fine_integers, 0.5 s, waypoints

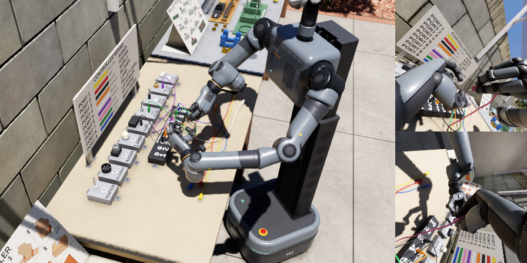R 533 -6 252, 50 -37 -79, 60 80 0, 3, tips 17 35 124, 24 54 126, 6 54 125, -14 42 56. L 573 -7 213, -61 -79 3, -78 59 -23, 11, tips 17 -27 108, 26 -64 109, 6 -45 69, -13 -41 62. Base. Camera 1090 1214 1361, -32 -67 -66, -91 41 3
53291,-582,25163,7878,23663,-2681,250,1666,3482,12373,2408,5406,12575,560,5358,12502,-1353,4247,5636,57279,-699,21312,5423,-15219,9045,1127,1699,-2670,10791,2554,-6427,10886,560,-4468,6929,-1331,-4128,6162,0,0,0

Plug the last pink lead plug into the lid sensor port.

53289,-610,25174,7881,23658,-2692,0,1885,5481,11670,2313,4213,12126,560,4383,12018,-1329,4169,5680,58109,336,21187,5423,-15231,9042,999,1728,-2813,10790,2591,-6464,10886,560,-4368,7429,-1331,-4028,6662,-1,0,-1
